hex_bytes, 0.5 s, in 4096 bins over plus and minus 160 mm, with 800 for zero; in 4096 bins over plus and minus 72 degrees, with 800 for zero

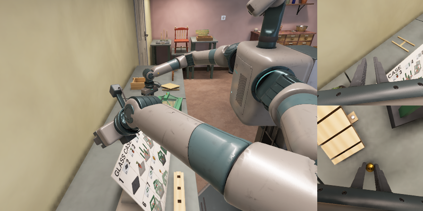R -85 699 1232, 0 100 0, -67 0 -74, 25. L -195 377 471, -60 64 47, 62 0 79, 22. Base. Camera 724, -2 49 87, 100 4 0

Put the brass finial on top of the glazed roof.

8FA86347480180174AD1F800800800800800800D38800800800
